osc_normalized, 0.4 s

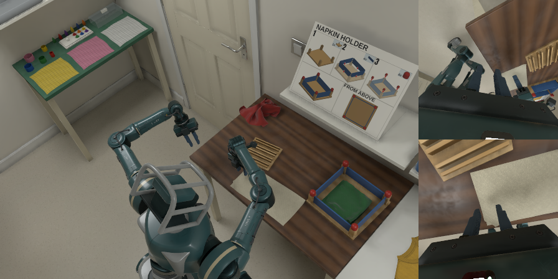R 474 128 818, 0 -5 -100, 7 -100 5, 34. L 400 375 900, 0 -42 -91, 80 -55 25, 26. Base. Camera -168 -657 2369, 33 53 -78, 73 -67 -14

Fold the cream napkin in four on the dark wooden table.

[-0.003, 0.036, -0.015, -0.003, 0.009, -0.028, 0.38, 0.000, 0.001, 0.006, 0.000, 0.000, 0.000, 0.52, 0.000, 0.000, 0.000]
